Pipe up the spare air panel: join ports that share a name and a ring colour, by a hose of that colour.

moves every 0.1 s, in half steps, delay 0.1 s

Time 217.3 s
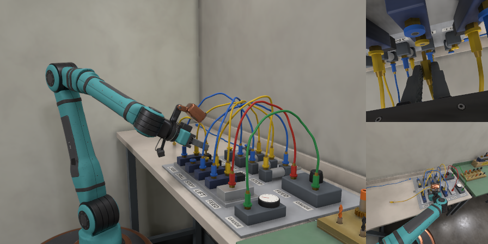C513 R521589544581548534461501592015

R497518501
R497520501
R497524501499500502500
R500530500499500504500
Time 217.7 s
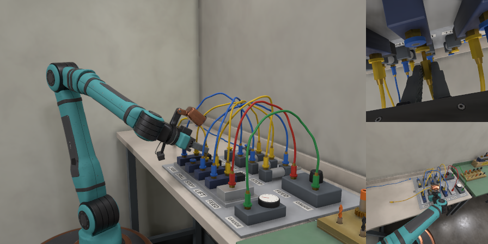C513 R521593544581547535461499592015

R502538501497500507500
R502538501497500509500
R501536503
R501532503
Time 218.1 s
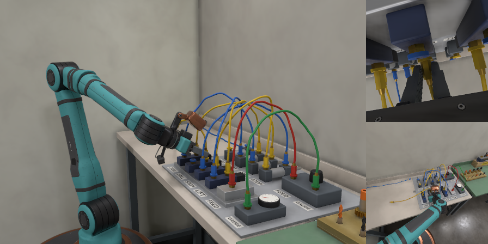C513 R520596544581548534461499592015

R501530503
R499514502500498504500
R497498501502498501500
R497494501503498499500
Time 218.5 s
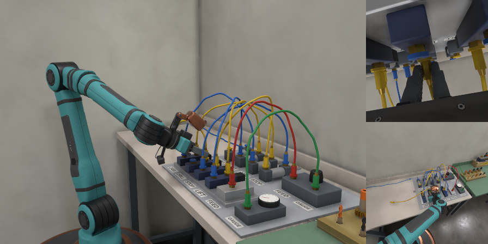C513 R520596544581548534462500592015

hold
hold
hold
hold
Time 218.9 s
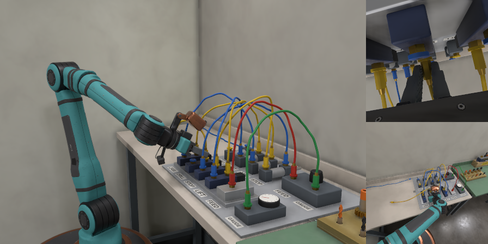C513 R520596544581548535461499592015

R497494501501500498511
hold
hold
hold
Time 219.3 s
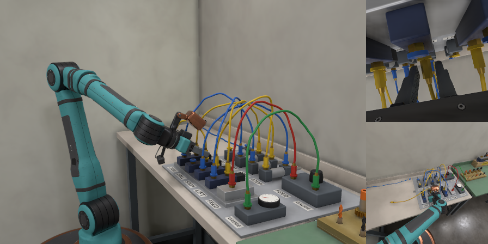C513 R520595544581547535461500592026

hold
hold
R481488493
R461478485
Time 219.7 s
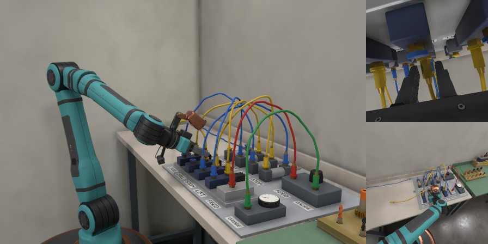C513 R520596544581547535461499592026

R432462477499500502500
R408454472499500504500
R381446475495500507500
R367444485494502511500
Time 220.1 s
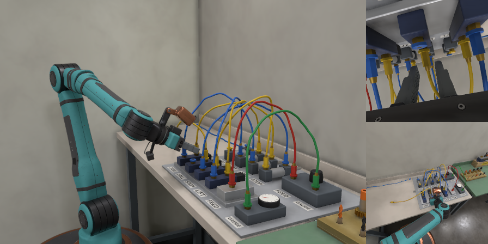C513 R509590541581548535461499592026

R369444524493506519500
R386450566491512524500
R411458601492516527500
R431464615492518527500
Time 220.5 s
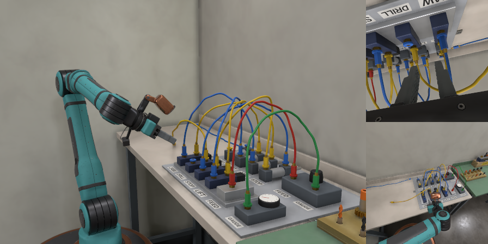C513 R490582545577557529465499594026

R449472609494516523500
R462478590496514518500
R472482575497512514500
R478486564500512513500
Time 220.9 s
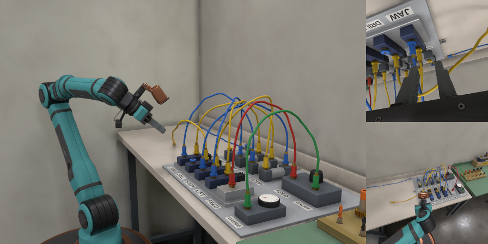C513 R482577563571567520474499596026

R479486563500512513500
R483490558501512513500
R486492555506514513500
R492496550510516512500
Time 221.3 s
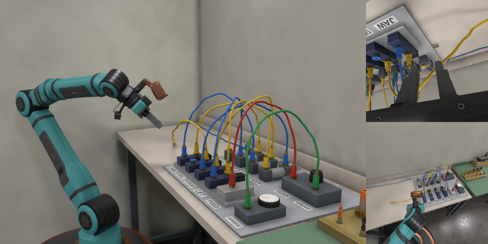C513 R478576573567573515481497598026

R494496549510516512500
R495498547510516512500
R497498548510516512500
R497500548512518513500
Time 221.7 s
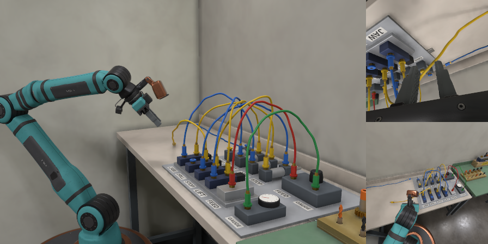C513 R477575581563577513490491599026

R501502549513520516500
R503504550517524517500
R504506553519526518500
R504508559520530520500
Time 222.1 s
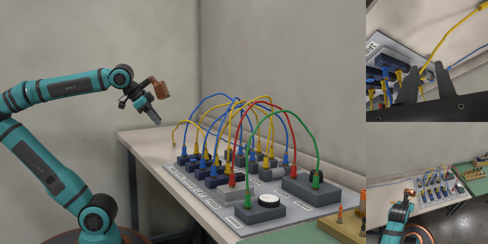C513 R477576589557581512503483599026

R503508565524532522500
R508510571525538524500
R508512576526542527500
R509514578526546529500
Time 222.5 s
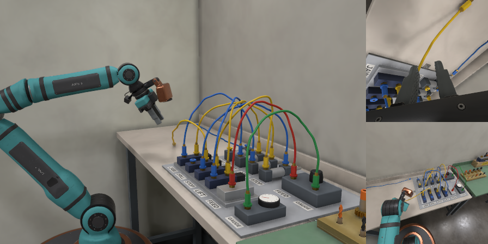C513 R478577599550586512525472593026

R509516580525548531524
R514520588527558538500
R522528600530574545500
R532536608531592554500
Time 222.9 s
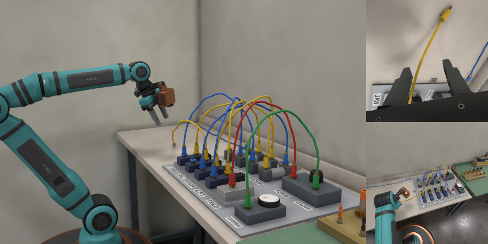C513 R479580613537592513555467577050

R541542609529604560500
R541548603523604560500
R540554592516598555500
R531560571509578544500
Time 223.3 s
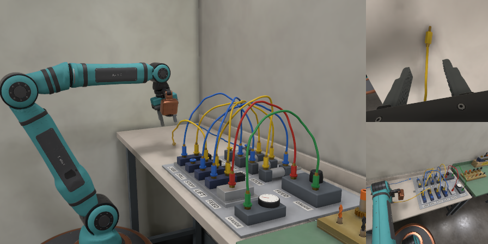C513 R485587630514598513594483529050

R519562546504550529500
R509550522503526516500
R501530509
hold
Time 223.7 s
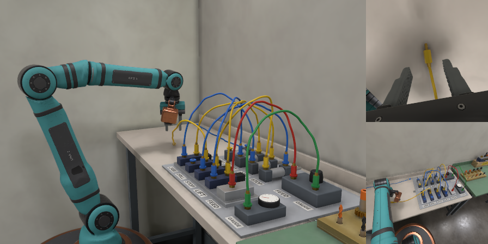C513 R489596637501599514600499500050

hold
hold
hold
R500514500500502500474
R500532500500504500500
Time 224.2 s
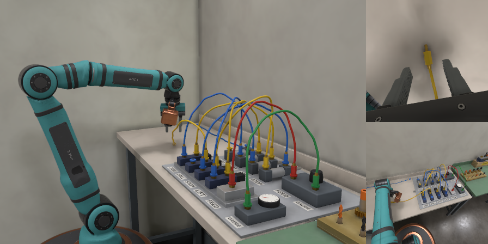C513 R489598637500599514600500500050

R500550500500508500500
R500560500501508498500
R498558499501508498500
R499550502
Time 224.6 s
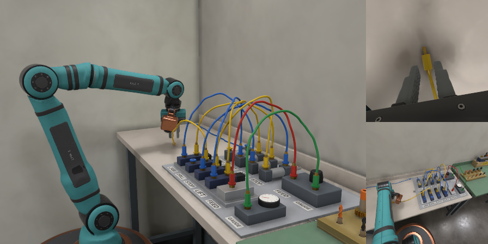C513 R489606638501599514600500496024

R499540502
R499534504
hold
R497512501
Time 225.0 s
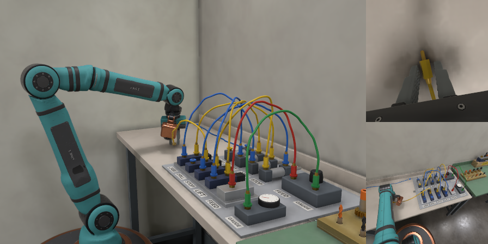C513 R490613638502599514600499494024

hold
hold
hold
R498498499500500500476
hold
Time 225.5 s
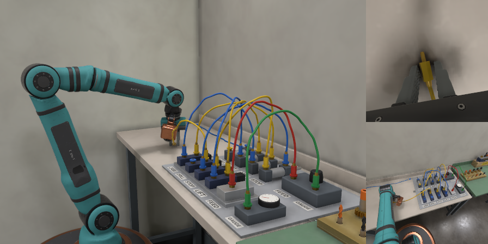C513 R490614638502599514600499494024

hold
hold
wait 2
R498474499
R501450498498500499500
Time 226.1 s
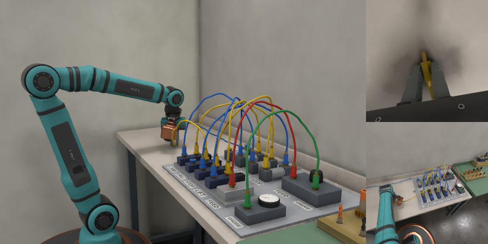C513 R490614638502599514600499494015

R514420486491496497500
R530402471479492492500
R560400448461484485500
R583406426445478482500
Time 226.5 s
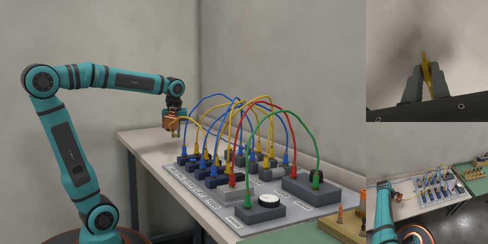C513 R493602635504600508600497497015

R600414414433474479500
R608416406426474481500
R610416404423474482500
R610416404423474484500
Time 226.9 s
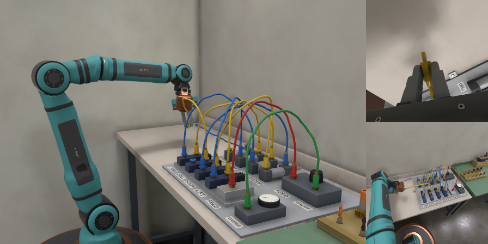C513 R508588621515595474598488514015

R610416404421476488500
R609418402421478490500
R603432402424480491500
R595454401430484493500
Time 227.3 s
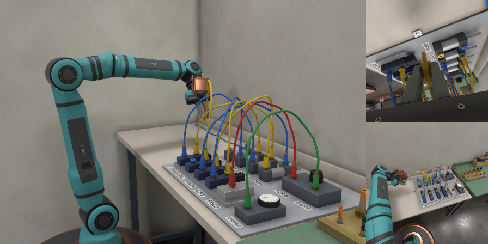C513 R527575606526575440595492532015

R579488401445488494500
R563522404458494493500
R550548406469496493500
R540562410475498493500
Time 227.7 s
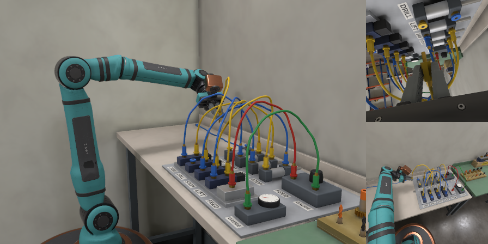C513 R539573590532554422592499538015

R535568417479498494500
R529570428483500494500
R520564448489500496500
R509554469
